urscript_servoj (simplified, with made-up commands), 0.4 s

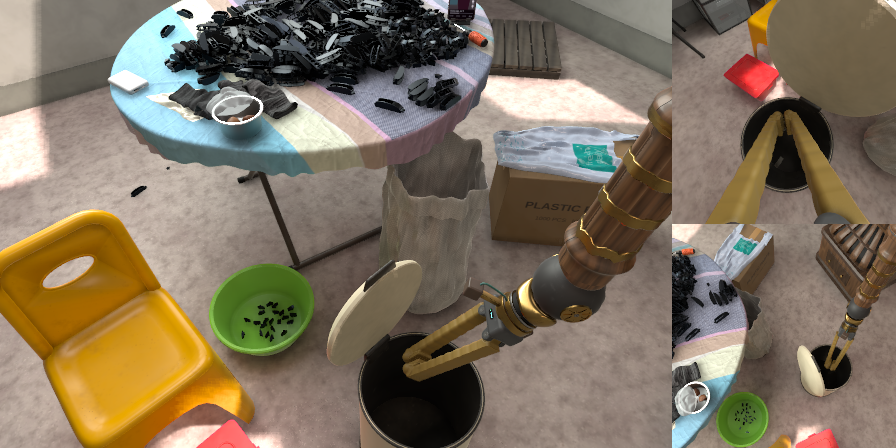R joints -37 61 111 1 -30 0, 786 574 437, 49 36 -79, 60 -80 0, 1. Camera 598 956 1265, 47 -49 -73, -76 -65 -5
servoj([-0.6451, 1.0729, 1.9290, 0.0127, -0.5157, -0.0081])
rq_move(253)

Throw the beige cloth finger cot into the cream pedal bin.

servoj([-0.6474, 1.1825, 1.8742, -0.0013, -0.5648, 0.0050])
rq_move(255)
